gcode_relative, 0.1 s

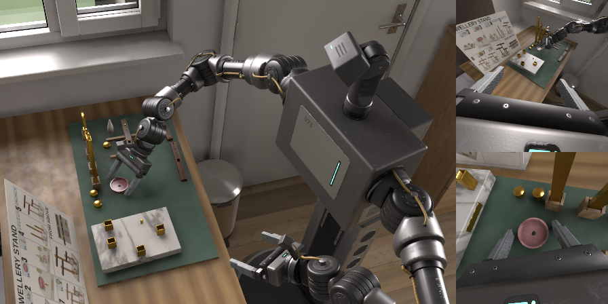R 545 -413 29, 65 19 -73, 28 -96 0, 79. L 415 141 357, 33 -83 -46, -94 -30 -13, 110. Base. Camera 885 645 1503, -38 -53 -76, -87 49 9

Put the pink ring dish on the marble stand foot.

T1 G91 G1 X0.0 Y0.0 Z0.0 A0.0 B0.0 C0.0 S48.0
